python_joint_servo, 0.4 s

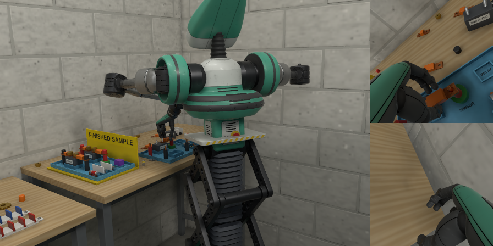R joints 78 75 -82 121 -131 73 -109, 477 -304 156, -1 0 -100, 94 -33 -1, 54, tips 15 12 124, 24 79 126, 6 82 125, -10 40 66, -21 39 60. L joints 88 38 -109 124 43 -94 124, 398 108 72, -1 0 -100, -86 -52 1, 27, tips 15 -24 125, 24 -66 126, 7 -67 126, -10 -42 56, -22 -41 51. Torso joints 324. Base. Camera -1257 651 502, 91 -36 -20, -37 -93 -3
right.servo_j([1.365, 1.316, -1.429, 2.109, -2.279, 1.265, -1.898])
right.gripper.move(0.054)
right.move_thumb(0.015, 0.012, 0.124)
right.move_index(0.024, 0.079, 0.126)
right.move_middle(0.006, 0.082, 0.125)
right.move_ring(-0.010, 0.040, 0.066)
right.move_little(-0.021, 0.039, 0.060)
left.servo_j([1.537, 0.665, -1.908, 2.170, 0.752, -1.643, 2.156])
left.gripper.move(0.027)
left.move_thumb(0.015, -0.024, 0.125)
left.move_index(0.024, -0.066, 0.126)
left.move_middle(0.007, -0.067, 0.126)
left.move_ring(-0.010, -0.042, 0.056)
left.move_little(-0.022, -0.041, 0.051)
torso.move(0.324)
base.move(0.000, 0.000, 0.000)

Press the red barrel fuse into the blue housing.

right.servo_j([1.351, 0.940, -1.476, 1.849, -2.401, 1.416, -1.658])
right.gripper.move(0.032)
right.move_thumb(0.015, 0.021, 0.124)
right.move_index(0.024, 0.068, 0.126)
right.move_middle(0.007, 0.069, 0.125)
right.move_ring(-0.010, 0.041, 0.067)
left.servo_j([1.593, 0.743, -1.886, 2.223, 0.797, -1.649, 2.113])
left.gripper.move(0.036)
left.move_thumb(0.015, -0.021, 0.125)
left.move_index(0.023, -0.072, 0.126)
left.move_middle(0.007, -0.073, 0.126)
left.move_ring(-0.010, -0.040, 0.064)
left.move_little(-0.022, -0.039, 0.055)
torso.move(0.325)
